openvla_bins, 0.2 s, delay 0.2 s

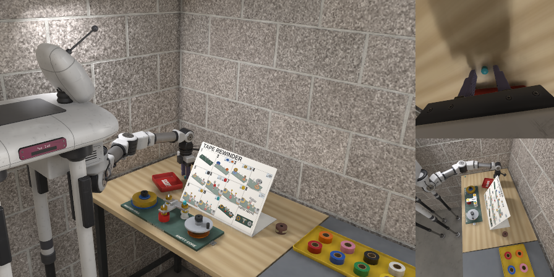R -117 191 2184, -3 93 37, 53 32 -78, 38. Base. Camera 996, 3 -93 -36

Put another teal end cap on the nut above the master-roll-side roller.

129 129 128 128 128 128 0 128 128 128
